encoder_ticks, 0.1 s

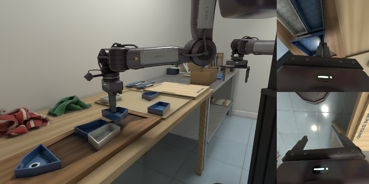R joints -11 1 0 107 13 -96 30, 392 -245 109, 0 0 -100, 68 73 0, 110. L joints 2 -5 81 96 -59 -92 -99, 199 529 75, 1 0 -100, 97 23 1, 3. Torso joints 836. Base. Camera -477 589 314, 94 -24 -25, -25 -97 -3
1923,2064,2046,3269,2199,951,2394,110,2065,1992,2969,3136,1377,1003,927,3,836,0,0,2048

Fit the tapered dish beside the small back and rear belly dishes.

1923,2064,2047,3269,2199,951,2394,110,2066,1992,2972,3136,1374,1000,922,0,836,0,0,2048
